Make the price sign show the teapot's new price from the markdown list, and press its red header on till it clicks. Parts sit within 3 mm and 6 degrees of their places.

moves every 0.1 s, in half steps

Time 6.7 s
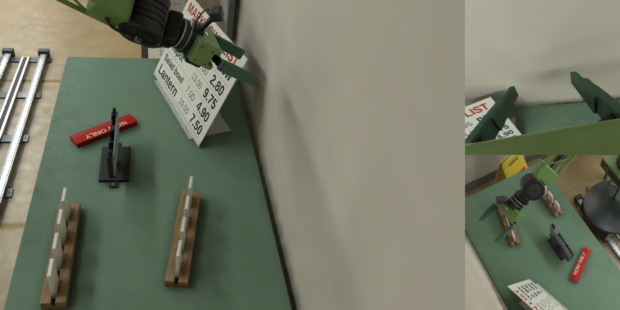C541 R520638490586548519522498403104e365558451

hold
B500502499
B500507497
B500513493
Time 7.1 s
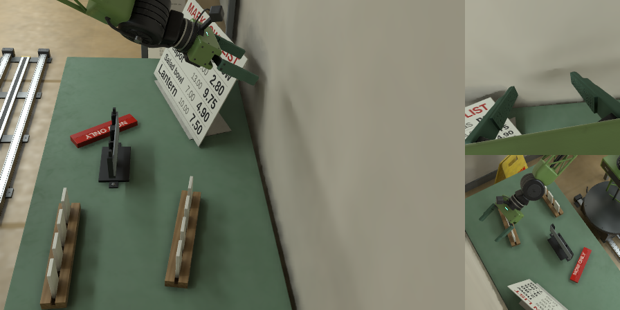C541 R520638490586548518522498402104e365558452

B500520490
B500527487
B499533484
B498539481
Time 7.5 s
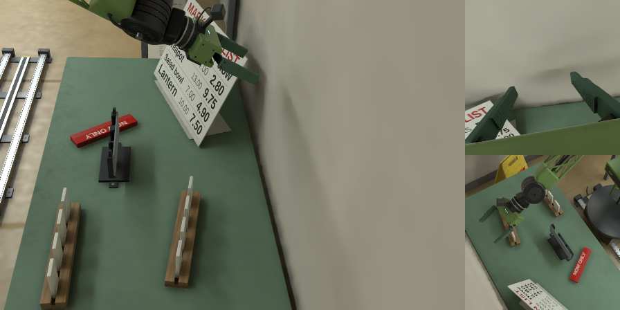C541 R521639491586548514518498402104e364558459

B498544478
B497549475
B496554473
B495558471
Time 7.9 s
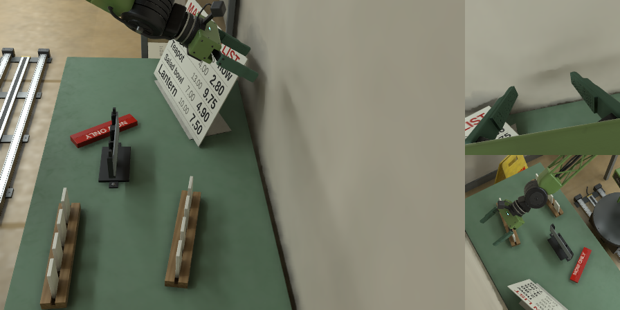C541 R522638493587548508510498401104e363558472

B493561470
B490564469
B488566467
B487568466
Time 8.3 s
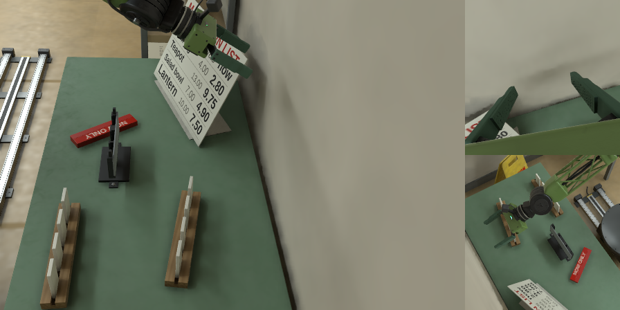C541 R520638496588548499500498400104e360558490

B486569466
B484569466
B481567466
B479565466
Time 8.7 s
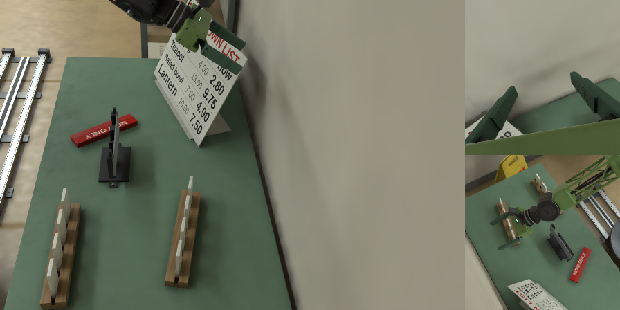C541 R515638499587548490490498401104e357558510

B479563467
B479561469
B478557471
B477553472
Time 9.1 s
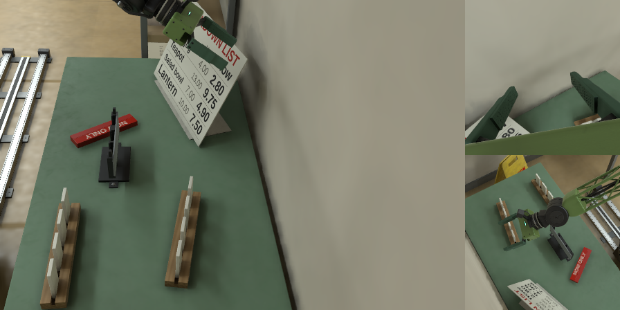C541 R509638502586548482480498402104e352558529

B478548474
B480544476
B482539478
B483533481
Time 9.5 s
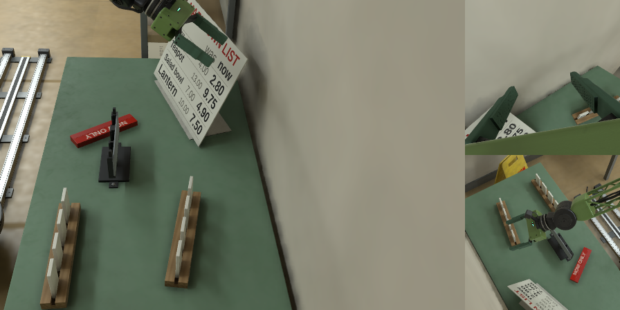C541 R503639504584548475473498404104e348558542

B485527485
B488521488
B491516491
B494511494
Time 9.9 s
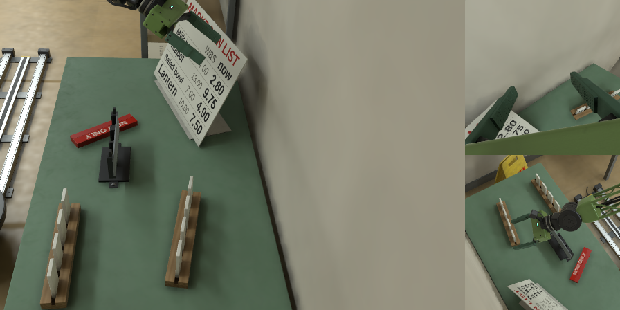C541 R499638505583548473470498405104e346558550

hold
hold
hold
hold
hold
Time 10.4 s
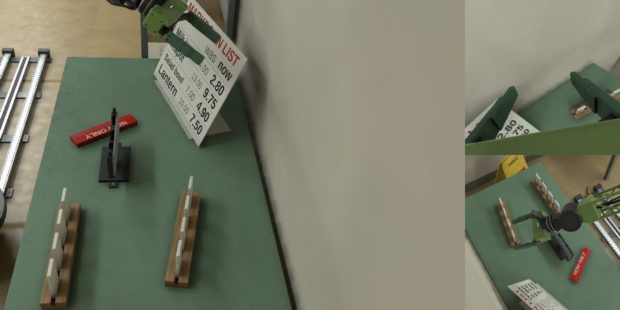C541 R499639505583548472470498405104e345558551

hold
R493506492488490508460
R488514483475478516460
R483520473461468523460
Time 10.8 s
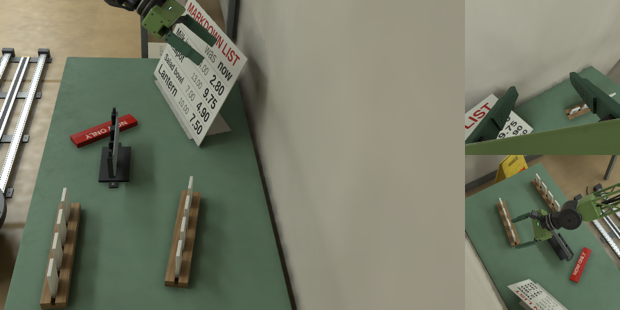C541 R497640503582551474478487403097e345558549

R479526468451456530460
R478526467451452530460
R478524470457456525464
R482522475461460523500
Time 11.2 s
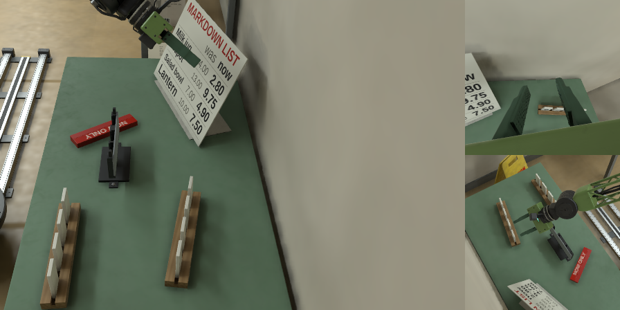C541 R493645497578559481515453413041e344559544

R481522472463458521500
R478526470460454522500
R477526468457450522500
R477526468457446522500
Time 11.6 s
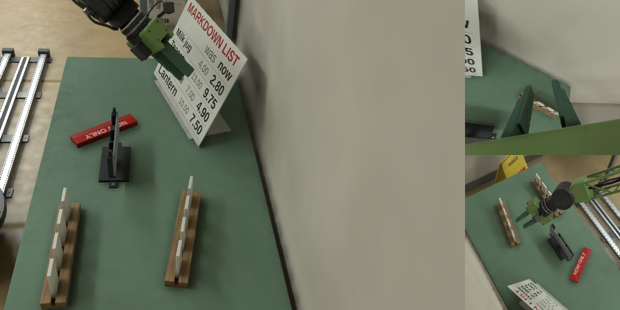C541 R488651490573567488550435443034e345560539

R475526467457444522500
R476526466458442520500
R475526467459440519500
R476528466461438517500
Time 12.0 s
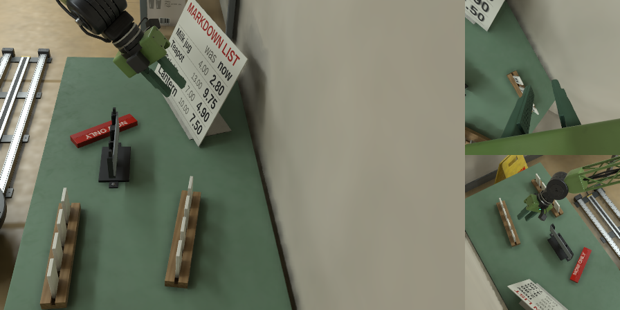C541 R483656483566575496575434493034e346563532

R473526466462436516500
R473528466462434516500
R473528466463432514500
R473528466467430512500
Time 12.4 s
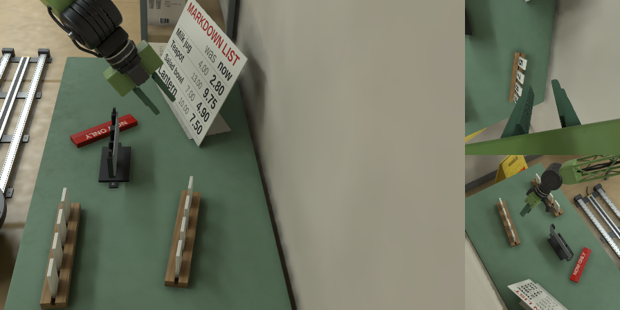C541 R477662476557582504571449549034e348566525

R473526463470430512500
R473526463470428509500
R473528466471426507500
R472528465474424507500
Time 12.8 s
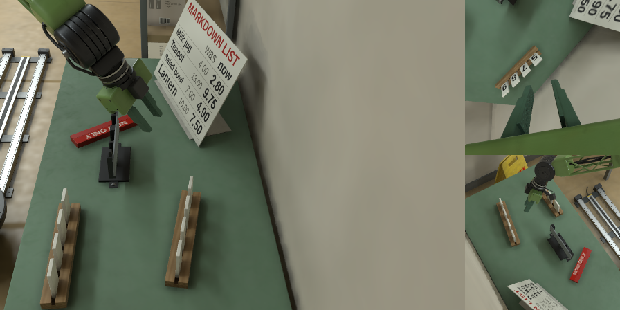C541 R471668468546588513535469589034e350571517

R472526465475424506500
R472528462478422502500
R470526463482422501500
R472528462483422502500
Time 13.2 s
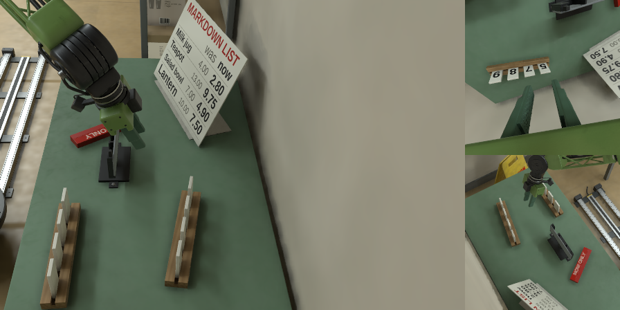C541 R465674460534592521479486597034e354578509

R475522470487434500500
R483518479491450498500
R488508486496472499500
hold
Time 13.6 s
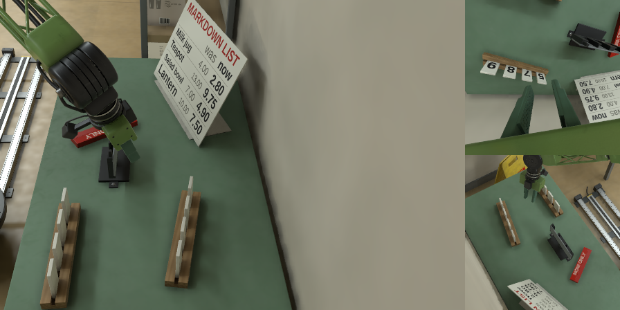C541 R461678454525593526443492582034e356582503

hold
R502500501500500500500
hold
R500502500499500502503
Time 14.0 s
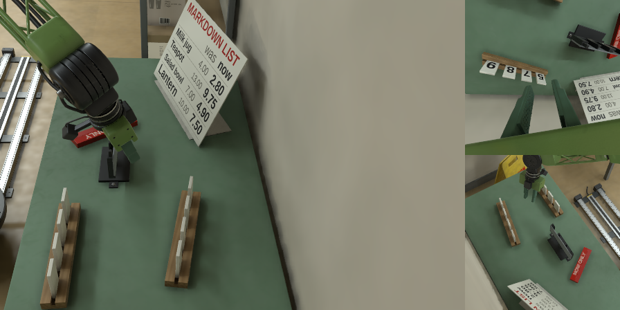C541 R461678454525593526443492582034e356583503

R506506492493494502500
R517512483485486503500
R524520473478482505500
R527522470472478506500
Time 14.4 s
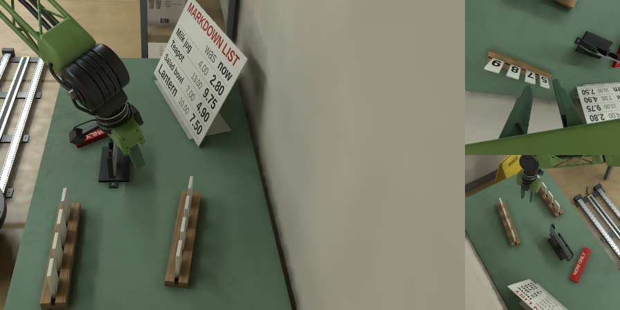C541 R464680451521596519436499577037e360586503

R529522467471476507500
R529524467473476509500
R529522467473476509500
R529522467471478510500
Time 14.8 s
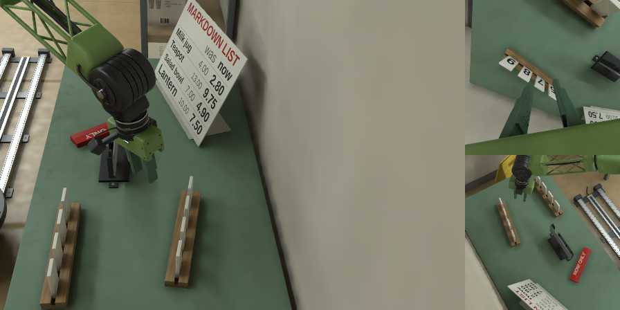C541 R470685444513599502423509563037e368593504

R532522467471476510500
R532522467471476510500
R530520465471476510500
R532520467473476512500
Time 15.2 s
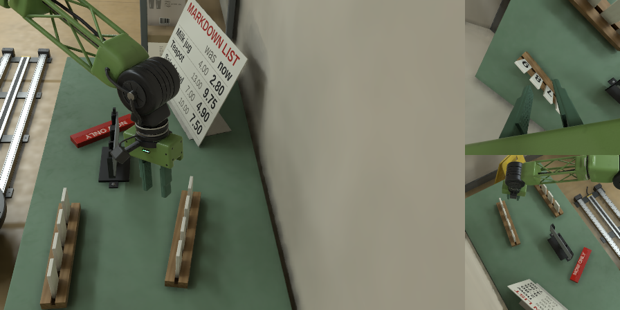C541 R477690436506598482412514545037e376600505

R532522467473478512500
R532520464473478512500
R532518467472476513500
R532520467473476514500
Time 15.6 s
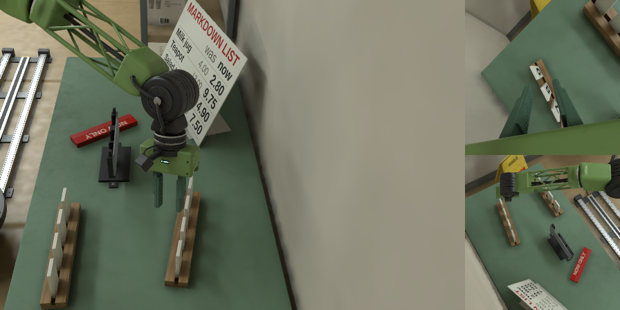C541 R484694428502593464404512526037e384608506

R529528470475478516500
R525538472476478517500
R518548481482482516500
R509548489487488513500
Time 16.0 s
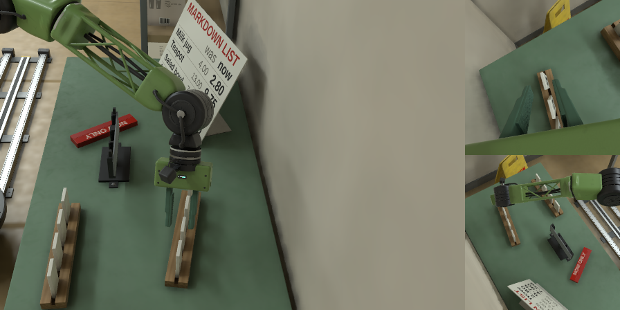C541 R489702423498586450400503509037e391618506

R501532496494494508500
R500512500
hold
hold
